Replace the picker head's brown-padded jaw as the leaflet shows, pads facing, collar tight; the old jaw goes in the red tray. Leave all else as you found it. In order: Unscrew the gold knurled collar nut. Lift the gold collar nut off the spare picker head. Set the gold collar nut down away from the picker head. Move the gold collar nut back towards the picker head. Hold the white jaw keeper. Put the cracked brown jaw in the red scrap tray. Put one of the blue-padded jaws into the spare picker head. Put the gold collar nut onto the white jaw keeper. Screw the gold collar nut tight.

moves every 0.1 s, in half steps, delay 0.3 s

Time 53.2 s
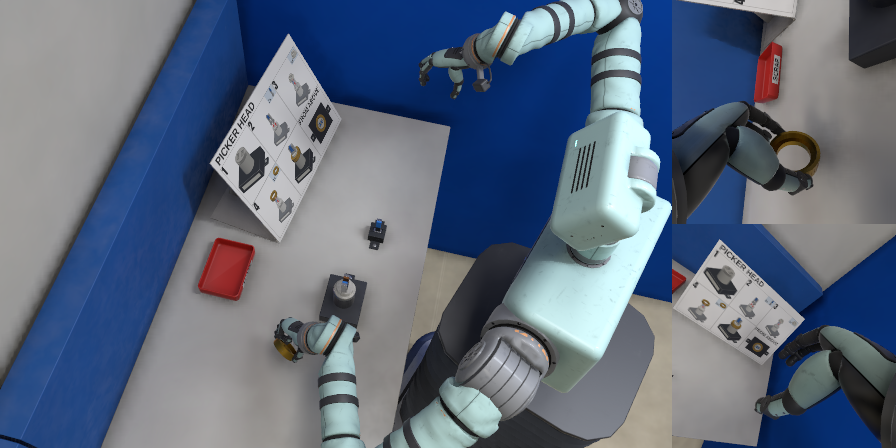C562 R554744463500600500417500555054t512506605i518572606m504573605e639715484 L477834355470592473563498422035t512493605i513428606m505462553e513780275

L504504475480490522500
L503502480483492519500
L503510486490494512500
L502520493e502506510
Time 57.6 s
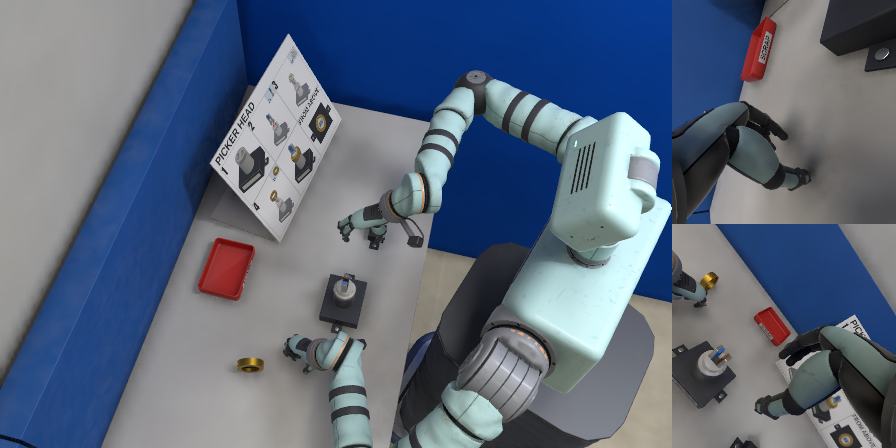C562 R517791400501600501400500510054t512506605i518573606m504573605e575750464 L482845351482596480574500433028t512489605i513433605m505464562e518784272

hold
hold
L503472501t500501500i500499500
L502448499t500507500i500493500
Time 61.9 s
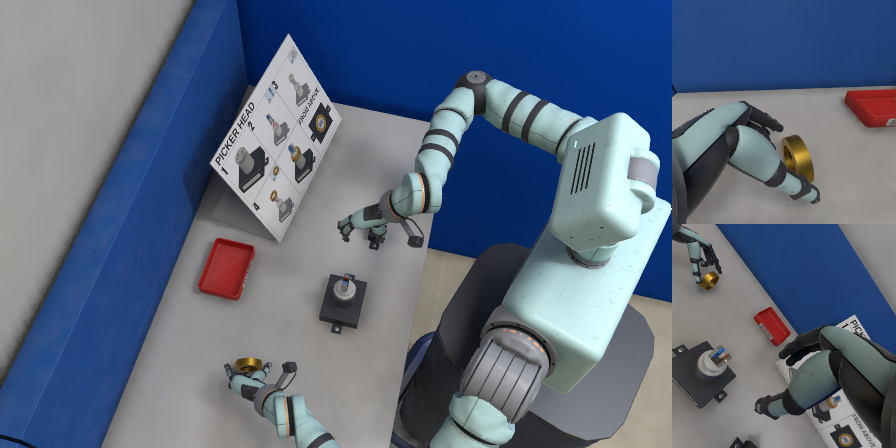C562 R517791400501600501400500510054t512506605i518573606m504573605e575750464 L456837345498571570600500503053t512505605i513416605m505464562e530786264

hold
hold
L504496499t500495500i500505500
Lt500490500i500510500
Lt500490500i500511500
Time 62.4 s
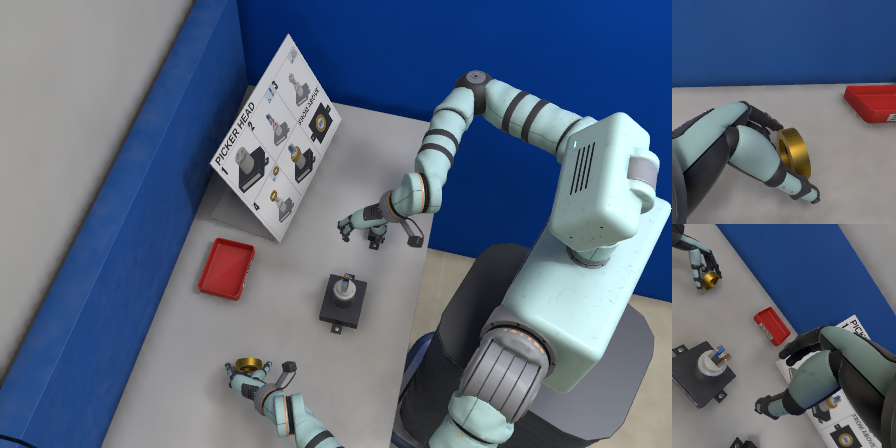C562 R517791400501600501400500510054t512506605i518573606m504573605e575750464 L456841347498570571600500503053t512505605i513416605m505464562e530788266

Lt500491499i500510499
Lt500497500i500499500
Lt500498500i500503500
Lt501494500i501507500m500500497
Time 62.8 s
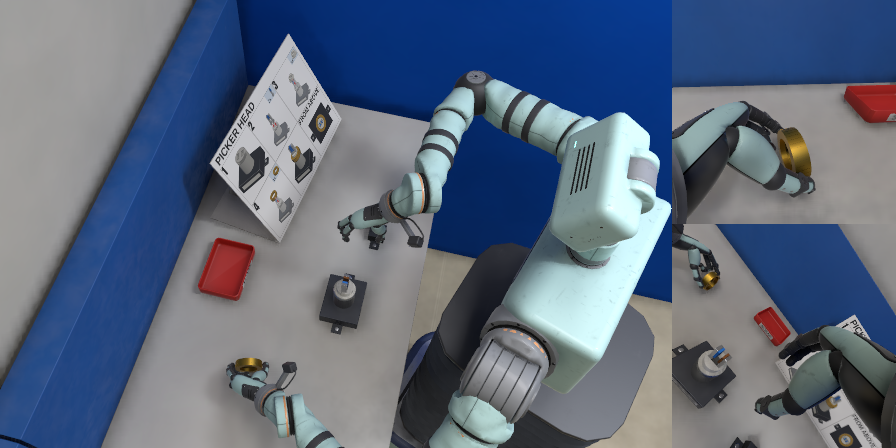C562 R517791400501600501400500510054t512506605i518573606m504573605e575750464 L456840346498570571600500503040t512497605i513425606m505464562e530788266

Lt501493500i501510500
Lt501491500i501510500
Lt500490500m500500497
hold
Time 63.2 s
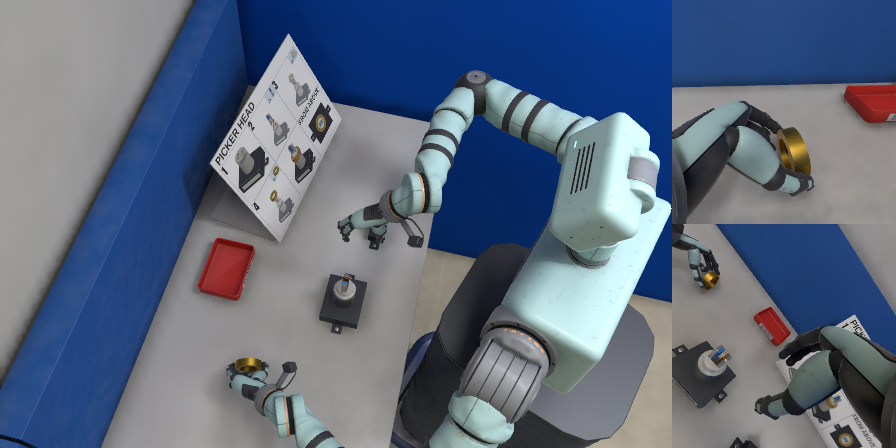C562 R517791400501600501400500510054t512506605i518573606m504573605e575750464 L456840346498570571600500503036t513494605i513428605m505464561e530788266

Lm500500497
Lm500500497
hold
L503488501
L503478501498500501500m500499498
L507474502492500501500
L511474502485500501500
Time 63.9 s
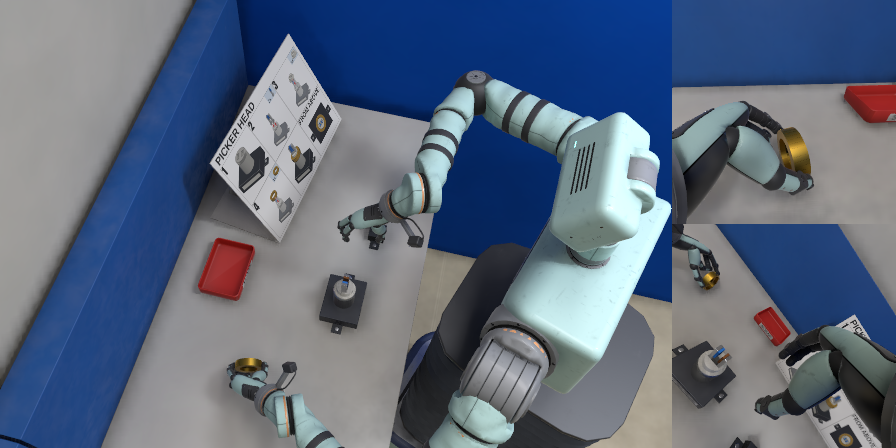C562 R517791400501600501400500510054t512506605i518573606m504573605e575750464 L456840346498570571600500503035t513494605i513429606m505463555e530788266

L518474504477502500500
L524474506469504503500
L521480505469508507500t502490499
L518486504467512510500
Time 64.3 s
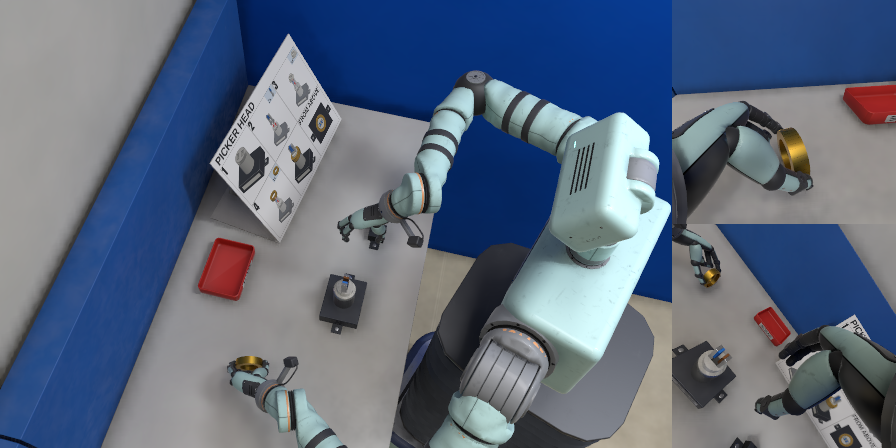C562 R517791400501600501400500510054t512506605i518573606m504573605e575750464 L457837347498574567600500503036t512494605i513429606m505463553e530788265

L517492505468516512500e480486503
L519496506468516512500e481488505
L520494508470516511500
L519496506470516511500
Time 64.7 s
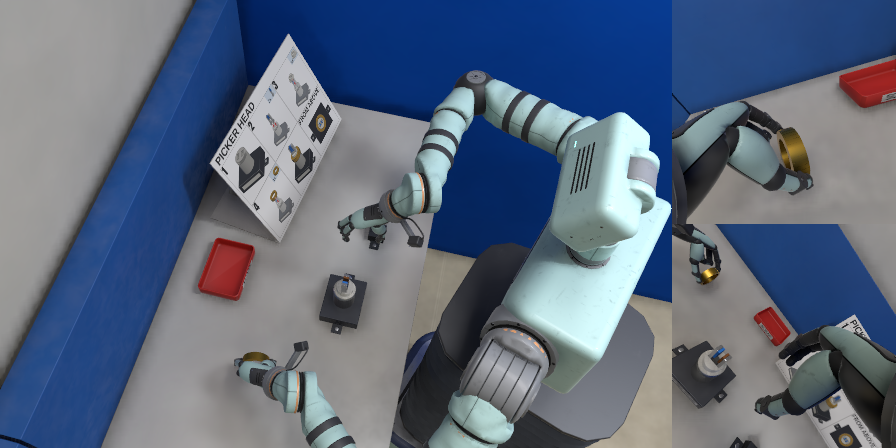C562 R517791400501600501400500510054t512506605i518573606m504573605e575750464 L461833347497588548600505497035t513493605i513428606m505463553e528786265

L519496506468516512500
L521496505468516512500
L521496505470516511500
L520496508470516511500
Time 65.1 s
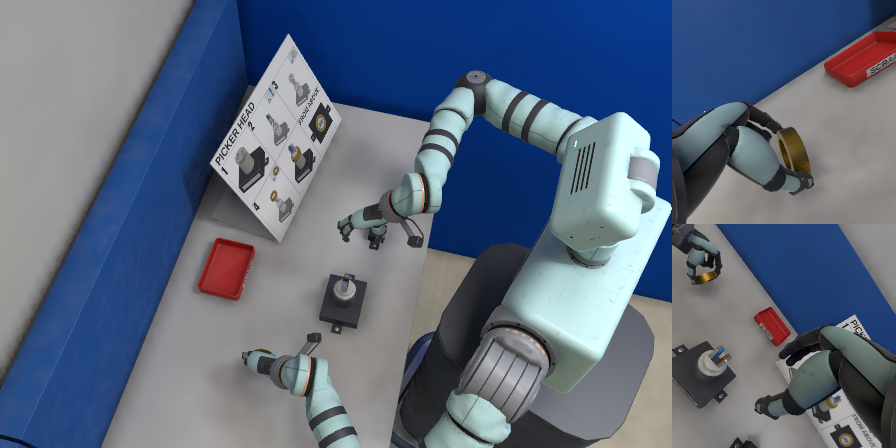C562 R517791400501600501400500510054t512506605i518573606m504573605e575750464 L465834347494596526598511483035t513493604i513428606m505463553e525785266

L520498508468514512500
L519498506468514512500
L521498505470516511500
L522498507470516511500e488504519
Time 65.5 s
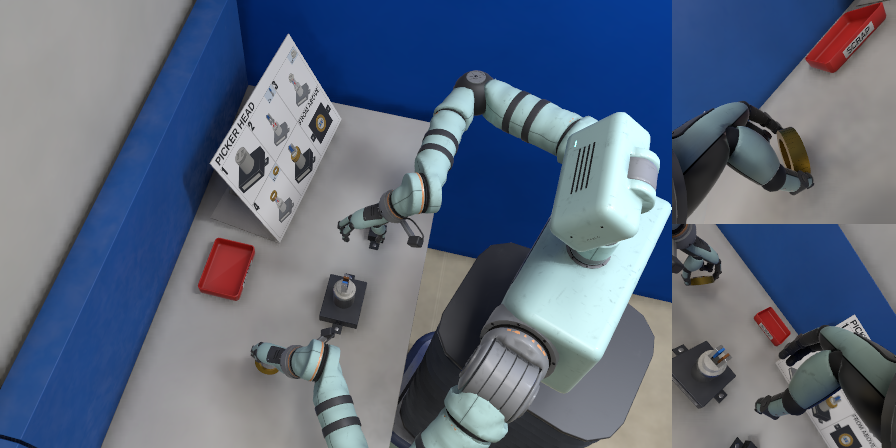C562 R517791400501600501400500510054t512506605i518573606m504573605e575750464 L468834348487599504594514468035t514493604i513428606m505463553e523785269

L521498505468516512500
L521498505468516512500
L521500505470514511500
L519500506470514511500
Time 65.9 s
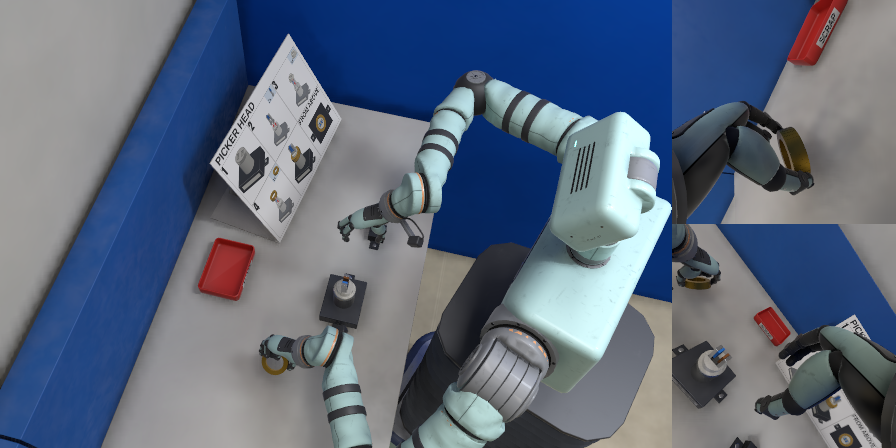C562 R517791400501600501400500510054t512506605i518573606m504573605e575750464 L471834348479597485589513456035t514493604i513428606m505463553e521787273

L519500506468516512500
L518502504470516511500
L514502503474512509500
L512504504477510508500e493506517
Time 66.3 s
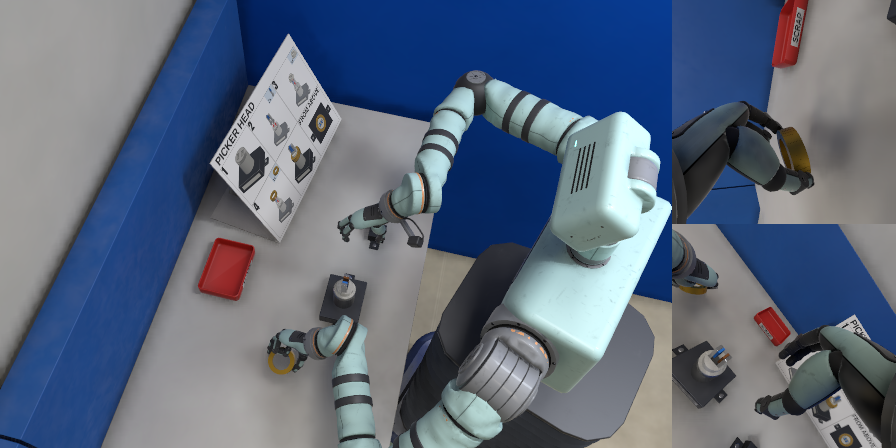C562 R517791400501600501400500510054t512506605i518573606m504573605e575750464 L475835349466587464581508442035t514493604i513428606m505463553e520789277

L511514502486506507500e497506514
L509524501491502505500t499491500i500510499e502510512
L507530502495500504500e505510513
L505528502497500503500
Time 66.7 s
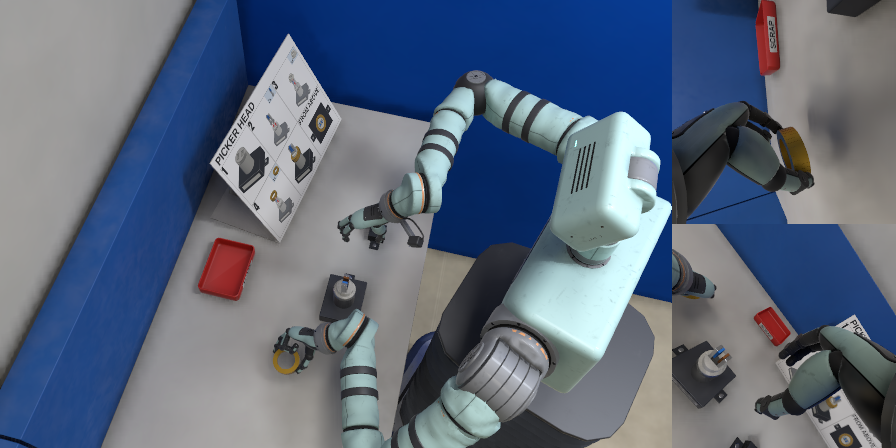C562 R517791400501600501400500510054t512506605i518573606m504573605e575750464 L478836349456575451574501433035t514493604i513428606m505463553e519791281

L504516501
hold
L502496499500500500500
hold
